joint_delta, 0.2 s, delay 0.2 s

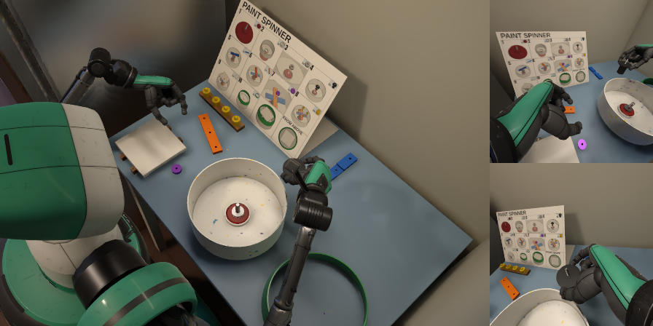R joints 27 28 -11 118 51 -74 50, 516 -98 189, 4 72 -70, 100 -4 1, 33, tips 15 13 124, 15 78 125, 6 45 63, -10 42 56, -22 42 51. L joints -1 38 26 135 78 -84 31, 383 226 193, -5 -65 -76, -100 9 -1, 27, tips 15 -18 124, 15 -76 126, 6 -44 74, -10 -40 66, -21 -39 60. Torso joints 278. Base. Camera 56 -438 1096, 35 40 -85, 76 -65 1

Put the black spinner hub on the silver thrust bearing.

R406526517622577483466485t500515498i501485498m500500500r500499500l500500500 L500500500500500500500499t500500500i500500500m500500500r500500500l500500500 B500500500
